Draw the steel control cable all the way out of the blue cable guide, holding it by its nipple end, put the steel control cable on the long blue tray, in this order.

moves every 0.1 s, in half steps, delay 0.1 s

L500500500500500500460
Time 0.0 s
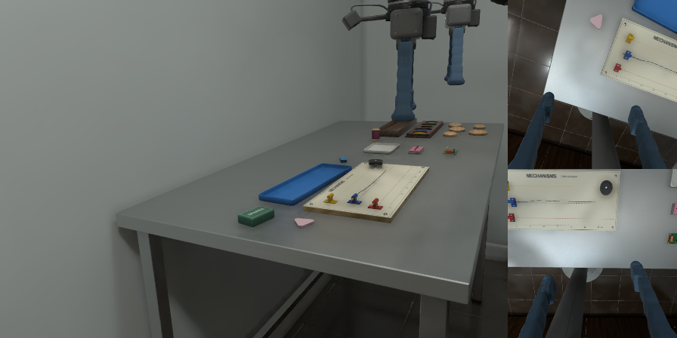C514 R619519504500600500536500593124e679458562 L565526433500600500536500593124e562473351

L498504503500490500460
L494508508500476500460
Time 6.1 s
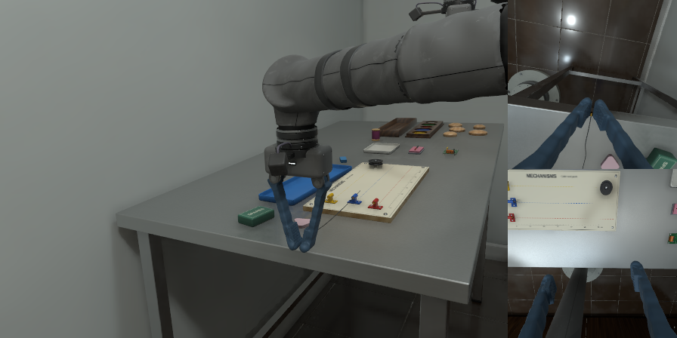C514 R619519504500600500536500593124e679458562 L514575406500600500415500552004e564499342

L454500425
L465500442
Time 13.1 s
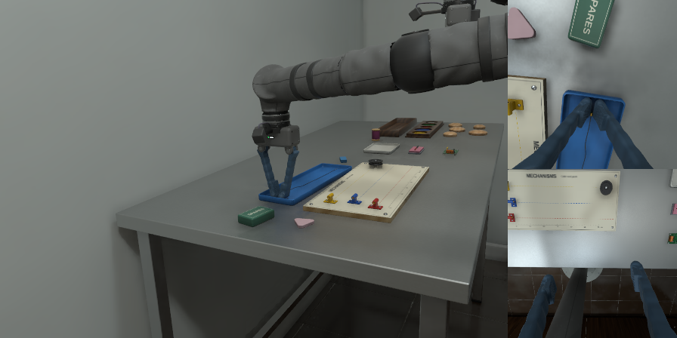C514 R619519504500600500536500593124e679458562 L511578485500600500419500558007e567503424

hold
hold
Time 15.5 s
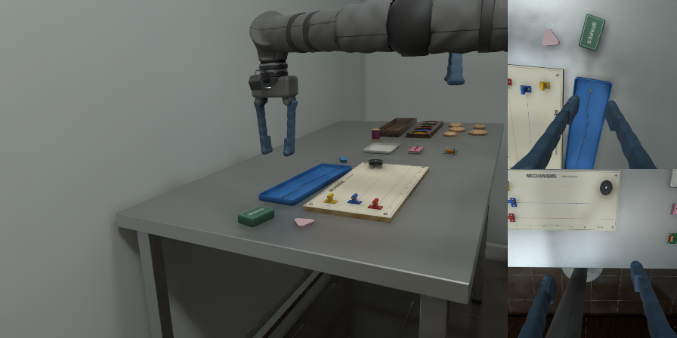C514 R619519504500600500536500593124e679458562 L511551485500600500419500558044e565489422

done
